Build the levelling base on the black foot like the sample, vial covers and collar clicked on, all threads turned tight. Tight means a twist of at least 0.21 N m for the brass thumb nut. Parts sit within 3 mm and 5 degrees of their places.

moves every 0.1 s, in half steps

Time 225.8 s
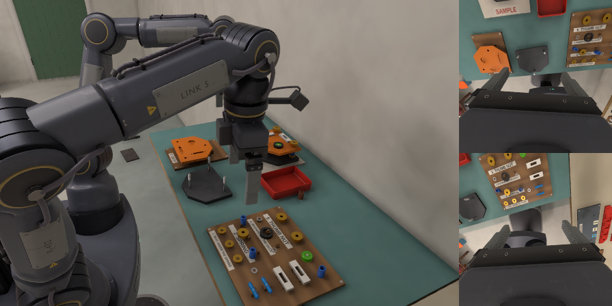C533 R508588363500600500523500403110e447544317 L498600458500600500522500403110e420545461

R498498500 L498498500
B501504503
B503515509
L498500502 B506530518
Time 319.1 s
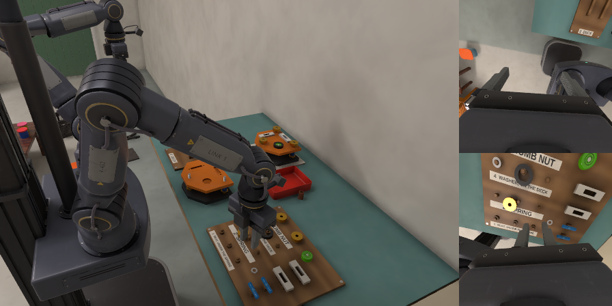C533 R517653381500600501571501429026e456548363 L401600535500600500549500413110e339554489

R520516441
R509520470
R502512490
hold
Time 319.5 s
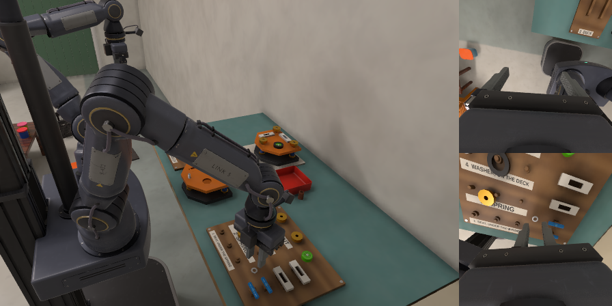C533 R520656373500600501571501429026e459549362 L401600535500600500549500413110e339554489

hold
hold
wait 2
R500500502
R500500504
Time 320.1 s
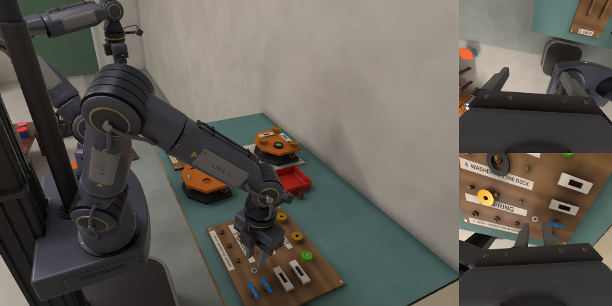C533 R520656373500600500571500429026e459549362 L401600535500600500549500413110e339554489

hold
hold
hold
R498510500
R496522500
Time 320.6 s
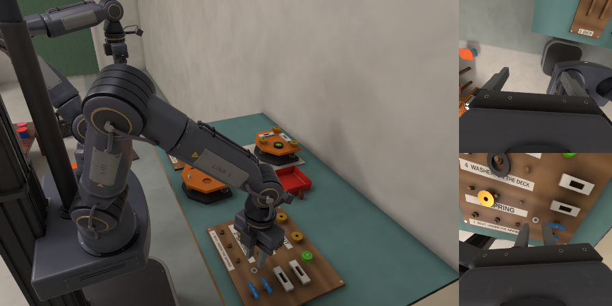C533 R520657374500600500571500429026e460549362 L401600535500600500549500413110e339554489

R496538498
R498546498
R500540500
R500524500
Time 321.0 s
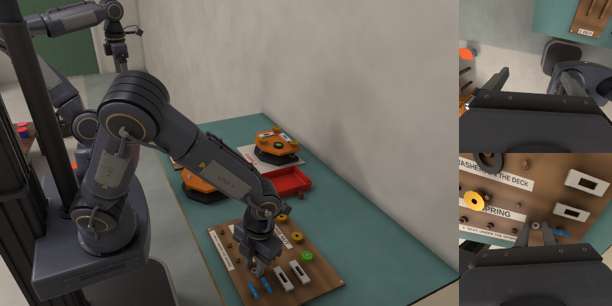C533 R519666373500600500571501429026e465552362 L401600535500600500549500413110e339554489

R500510500
hold
hold
R498502500500500500485
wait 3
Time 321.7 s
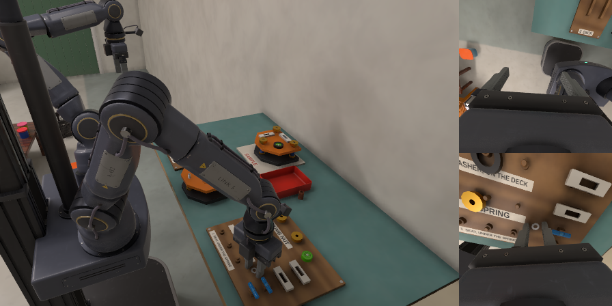C533 R519666373500600500571500429026e465552362 L401600535500600500549500413110e339554489

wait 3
R500502500500500500495
hold
hold
R498490500
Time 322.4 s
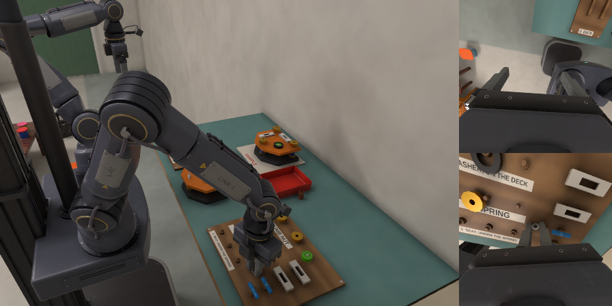C533 R519666373500600500570500429015e465552362 L401600535500600500549500413110e339554489

R498476500
R498454504
R494438512
R477440537
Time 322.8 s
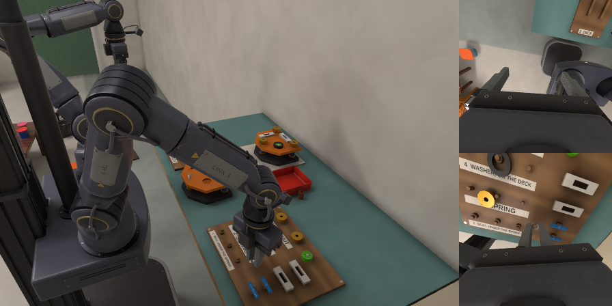C533 R519656375500600500570500429015e460549362 L401600535500600500549500413110e339554489

R458450565
R445466584
R441476596
R439484596
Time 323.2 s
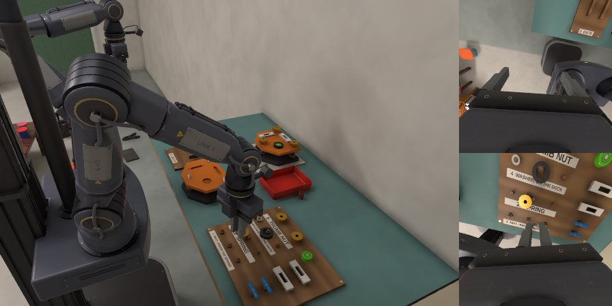C533 R508650392500600500570499429015e451546364 L401600535500600500549500413110e339554489

R439484596500502500500
R438484598
R441484596
R439484596
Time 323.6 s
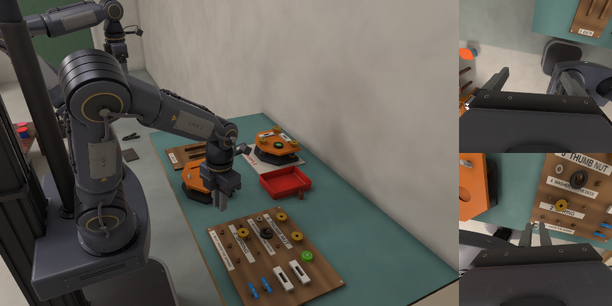C533 R495647412501600499570499428015e450545365 L401600535500600500549500413110e339554489

R439484596
R441484596
R441484596502502502500
R441484596e533504535
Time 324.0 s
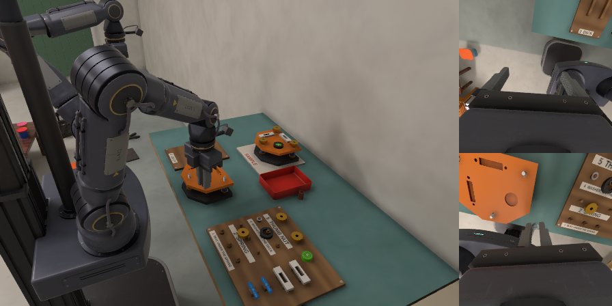C533 R483644432500600499569499428015e453545371 L401600536500600500549500413110e339554489

R439484594
R443486588
R449488578
R466498553
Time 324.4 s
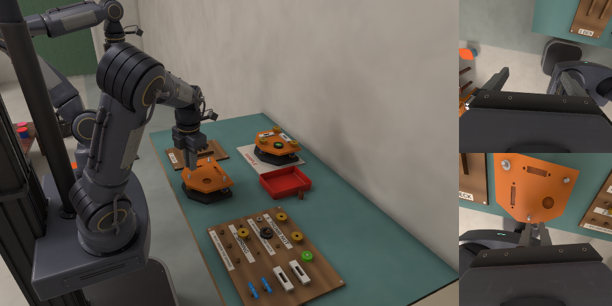C533 R472641449500600499569500428015e460546380 L401600536500600500549500413110e339554489

R483508527
R494510510
hold
hold
hold
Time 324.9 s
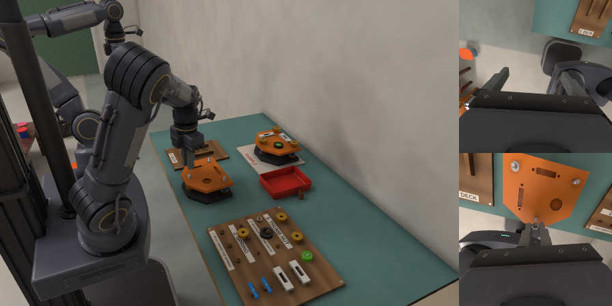C533 R471643451500600500569500428015e461546384 L401600536500600500549500413110e339554489

hold
hold
R500498496
hold
R500500496
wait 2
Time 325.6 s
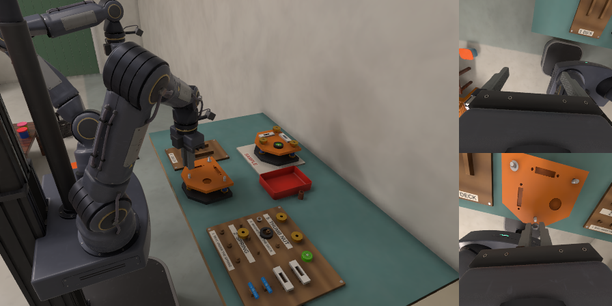C533 R471643451500600500569500428015e461546383 L401600536500600500549500413110e339554489

R500508500
R500518500
R498526498
R498530498
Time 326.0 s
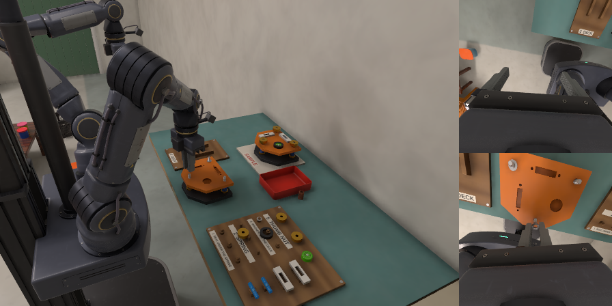C533 R471646451500600500569500428015e463546385 L401600536500600500549500413110e339554489

R498528498
R500520500
R500516500
R500518498
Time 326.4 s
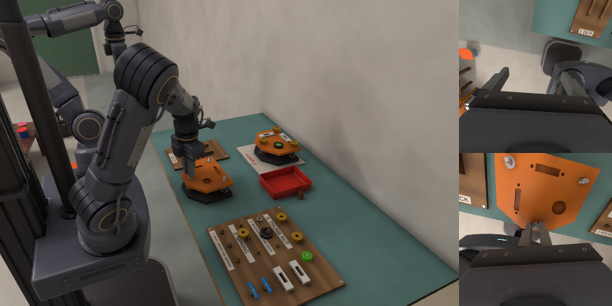C533 R471651451500600500569500428015e465547387 L401600536500600500549500413110e339554489

R500516498
R500512498
R498506498
R498504498500500500510
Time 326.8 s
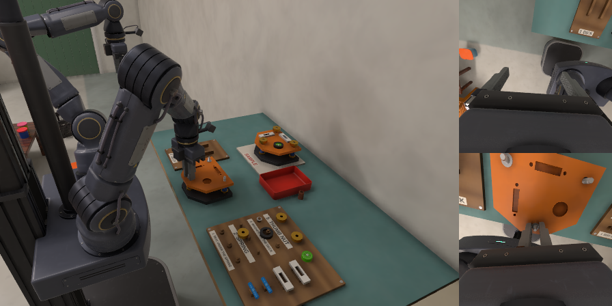C533 R471653451500600500569500428015e466548389 L401600536500600500549500413110e339554489

R498500500500500500508
hold
hold
R500500498
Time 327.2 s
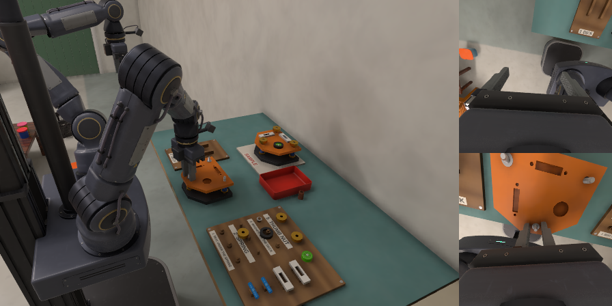C533 R471654451500600500569500428023e466548389 L401600536500600500549500413110e339554489

hold
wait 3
R500486498
R502470496
R514454489
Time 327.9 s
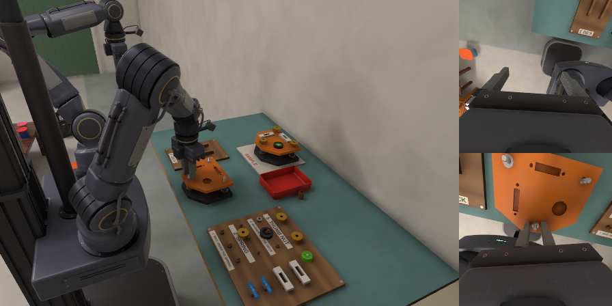C533 R471651451500600500569500428023e464547387 L401600536500600500549500413110e339554489

R533450477500500500503
R563468460
R586492443
R600506434
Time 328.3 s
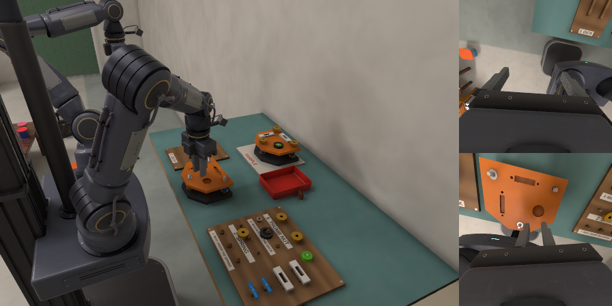C533 R483645444500600500569500428026e462547379 L401600536500600500549500413110e339554489

R600504436
R600506436500500498500
R602514434
R600524436
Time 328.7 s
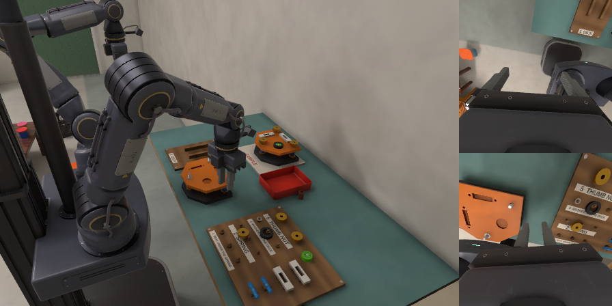C533 R503646431500600500569500428026e465549375 L401600536500600500549500413110e339554489

R598528437
R590528443
R578528449
R551526464
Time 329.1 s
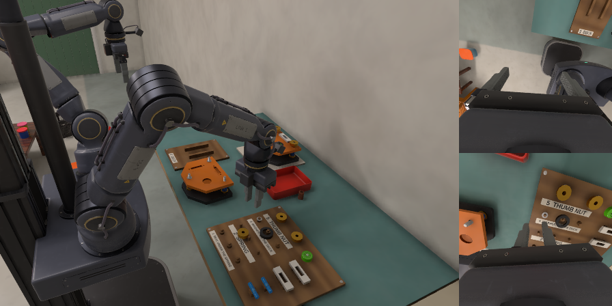C533 R522653419500600500569500428026e473553374 L401600536500600500549500413110e339554489

R527522481
R510514492
R502504498
hold
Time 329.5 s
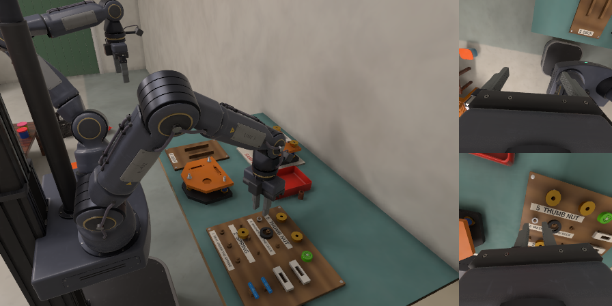C533 R526656416500600500569500428026e475555374 L401600536500600500549500413110e339554489

hold
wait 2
R498498502
hold
hold
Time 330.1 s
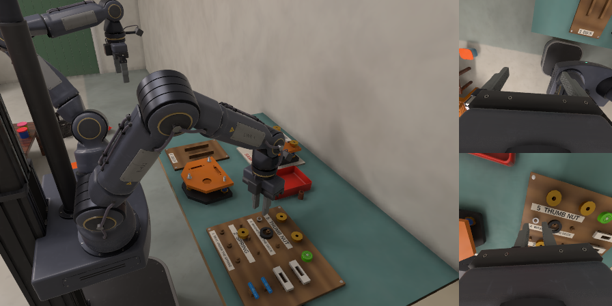C533 R526656416500600500569500428026e475555374 L401600536500600500549500413110e339554489

hold
R496508498
R496520496e510508494
R498532496
R500538498
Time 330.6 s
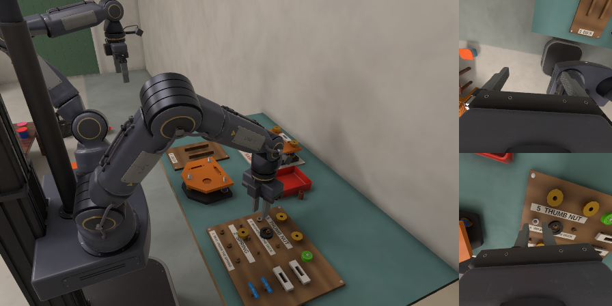C533 R526659416500600500569500428026e477556374 L401600536500600500549500413110e339554489

R498532500
R498520500
R498508500
hold
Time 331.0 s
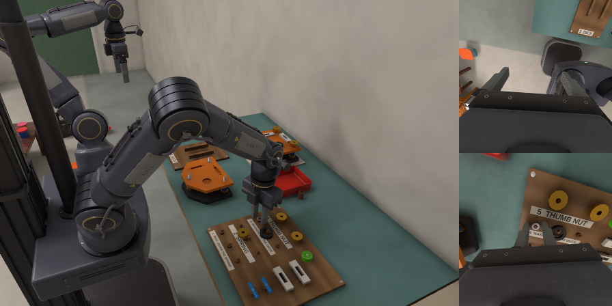C533 R526664416500600500569500428026e480558375 L401600536500600500549500413110e339554489

hold
R498498498500500500485
hold
hold
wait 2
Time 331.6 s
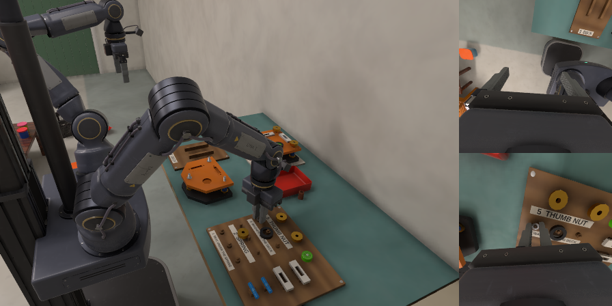C533 R526664416500600500569500428014e480558375 L401600536500600500549500413110e339554489

hold
R500500500500500500496
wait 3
R498490500
R498478500
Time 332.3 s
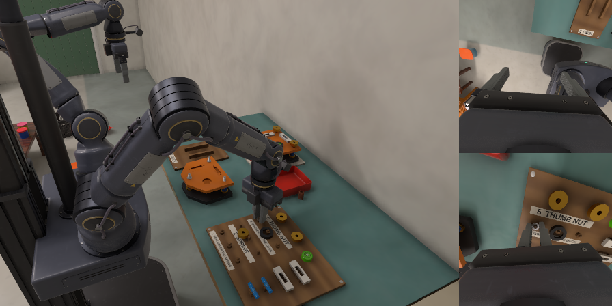C533 R526664416500600500569500428014e479558375 L401600536500600500549500413110e339554489

R496456504
R490442512
R471438533
R452446554500498500500
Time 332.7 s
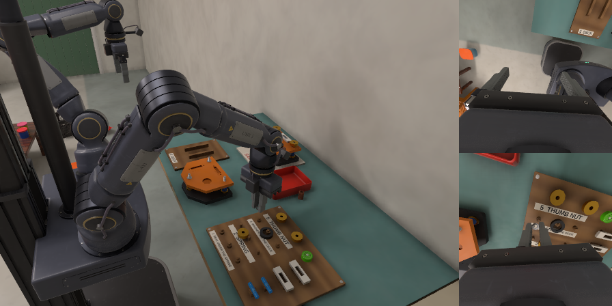C533 R524654419500600500569500428014e474554374 L401600535500600500549500413110e339554489

R439456572
R435464578500498500500
R431468580500498500500
R433470578
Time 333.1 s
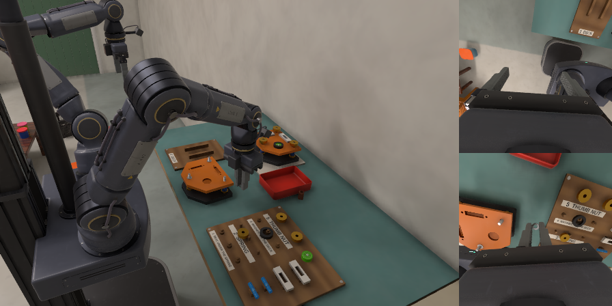C533 R511646435500600499570499429014e470551378 L401600536500600500549500413110e339554489

R439472572502498500500
R448478560502498502500
R465490541500498502500
R481504521
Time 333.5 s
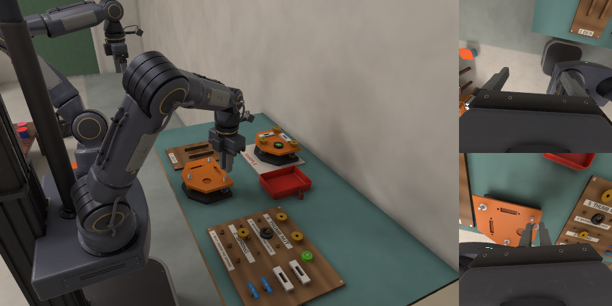C533 R500642447500600500571500430014e469550384 L401600536500600500549500413110e339554489

R492506508
hold
hold
R500500498
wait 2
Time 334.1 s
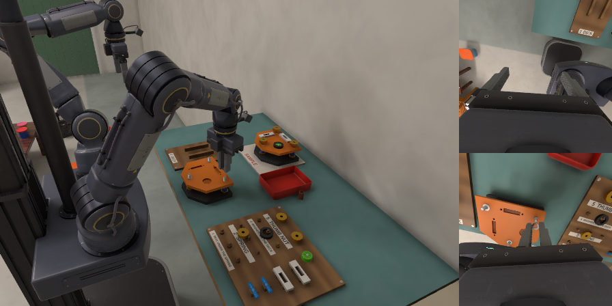C533 R500643448500600500571500430014e470550385 L401600536500600500549500413110e339554489

R500500498
R500500496
hold
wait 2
R500508500
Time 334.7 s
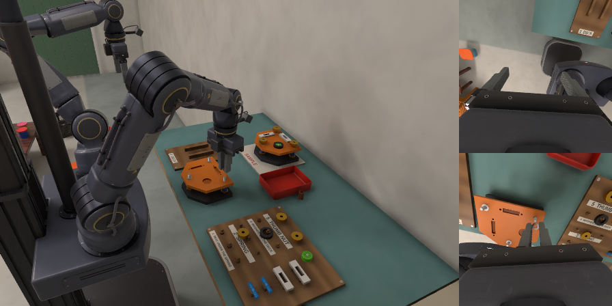C533 R500643448500600500571500430014e470550384 L401600536500600500549500413110e339554489

R498518500
R498528500
R498530498
R500526498
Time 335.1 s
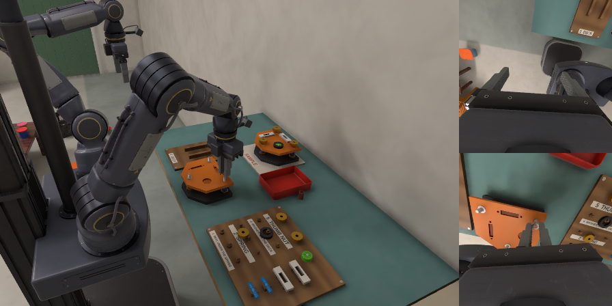C533 R500648448500600499571500430014e472551386 L401600536500600500549500413110e339554489

R500520498
R500516498
R498516498
R498516498
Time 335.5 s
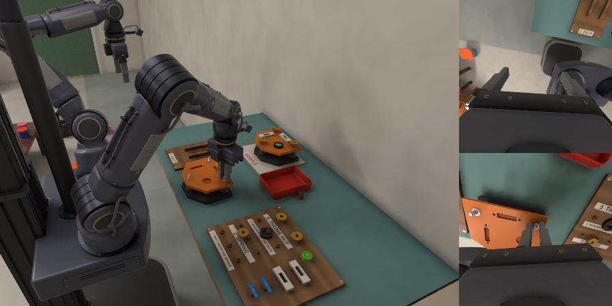C533 R500652448500600500571500430014e473552387 L401600536500600500549500413110e339554489

R498512500
R500506500
R500502500502500498510
R500500498500500498509
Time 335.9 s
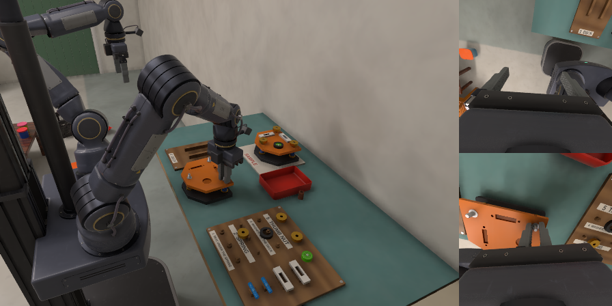C533 R500654448500600500571500430014e474552388 L401600536500600500549500413110e339554489

R498500498500500500500
hold
R498500500
hold
hold
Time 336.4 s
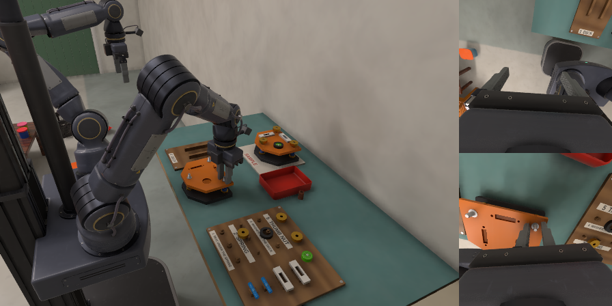C533 R500654448500600500571500430023e474552388 L401600536500600500549500413110e339554489

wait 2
R500488498
R500474498
R500454494500496500500
R503448484500490500518
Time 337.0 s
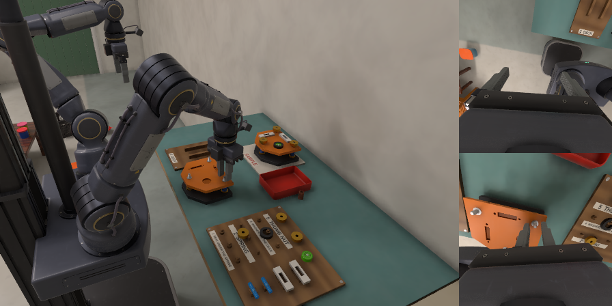C533 R500649448500600500572500430023e472551386 L401600536500600500549500413110e339554489

R507464468500478500500
R512490454500468500500
R514504446500464500500
R516506443500464500500
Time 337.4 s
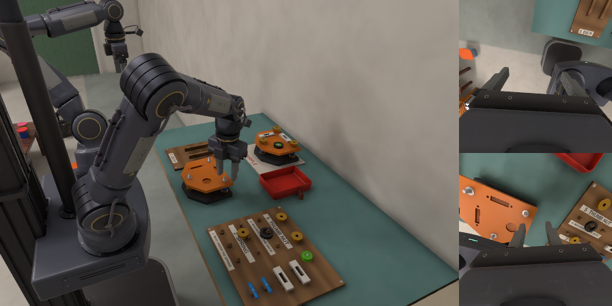C533 R502645440500600500584500446041e468550379 L401600536500600500549500413110e339554489

R516506443500462500500
R516508445500462500500
R516512447500464500500
R514514444500464500500
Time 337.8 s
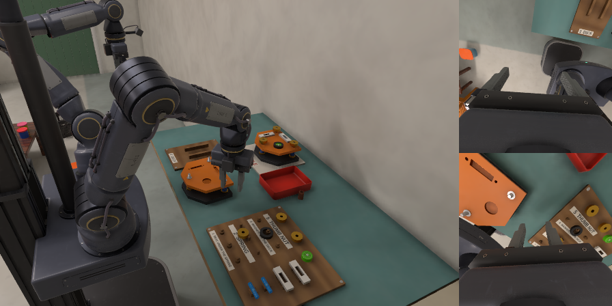C533 R506647429500600500595500470041e466550373 L401600536500600500549500413110e339554489

R514514444500462500500
R516512447500462498500
R516512447500464500500
R514512444500464500500
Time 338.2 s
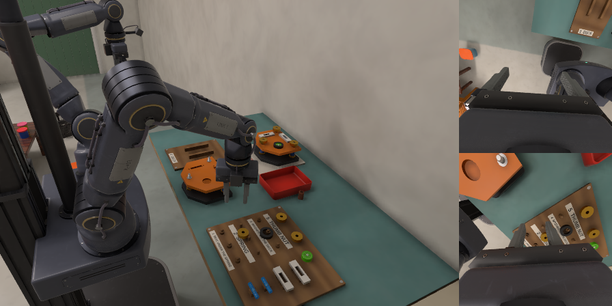C533 R509650418500600500600500496041e464550368 L401600536500600500549500413110e339554489

R516512445500462500500
R516514445498462498500
R514514446498462500500
R514514448500464500500e497506478
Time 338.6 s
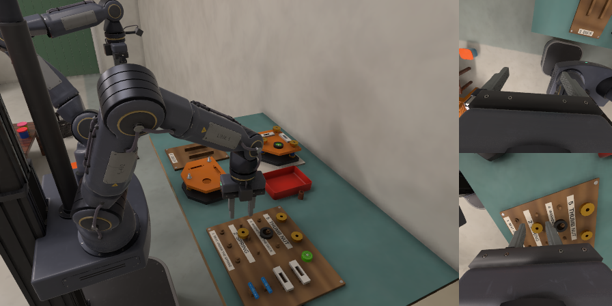C533 R512653407500600500598500522041e463550364 L401600535500600500549500413110e339554489

R509516462500474500500
R505518478500486500500
R500512492
hold
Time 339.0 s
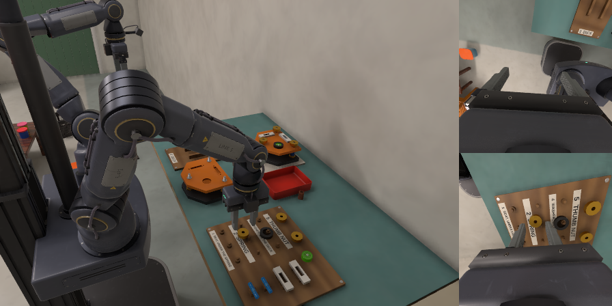C533 R514656401500600500594500534041e464551362 L401600535500600500549500413110e339554489

hold
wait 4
R498498502
hold
hold
